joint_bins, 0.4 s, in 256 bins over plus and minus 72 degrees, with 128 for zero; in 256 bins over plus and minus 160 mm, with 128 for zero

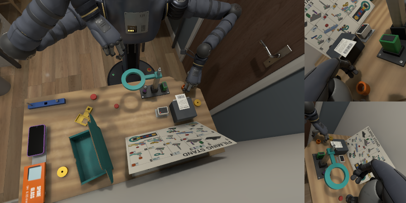R joints 97 48 -43 127 102 -101 42, 360 -140 333, 0 -1 -100, 76 65 -1, 33, tips 15 23 124, 24 71 125, 7 71 126, -10 40 66, -22 39 59. L joints 78 82 -91 135 58 -50 37, 423 250 45, 2 -1 -100, -89 45 -2, 59, tips 15 -10 124, 24 -84 126, 6 -83 126, -10 -40 66, -21 -39 59. Torso joints 575. Base. Camera 750 -140 784, -33 20 -92, 24 96 12

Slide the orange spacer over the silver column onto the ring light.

128 128 128 128 128 128 128 87 128 128 128 128 128 128 128 128 128 128 128 128 128 128 128 129 127 119 126 119 133 132 114 128 123 128 128 133 128 128 134 128 128 128 128 128 128 128 129 128 128 128
